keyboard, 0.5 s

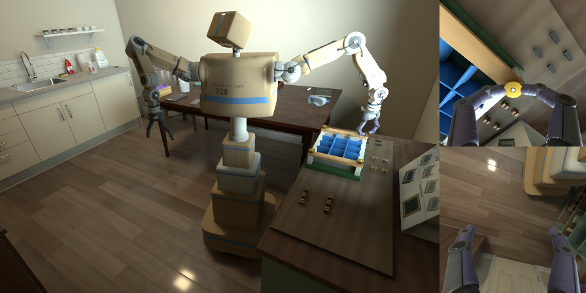R -359 565 1136, 0 100 0, 96 0 -29, 126, tips 0 -74 146, 0 74 147. L 748 616 1126, 0 100 0, 97 0 25, 21, tips 0 20 129, 0 -18 130. Base. Camera 713, -3 49 87, 100 6 0

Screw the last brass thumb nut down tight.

L> r1 e63 x15
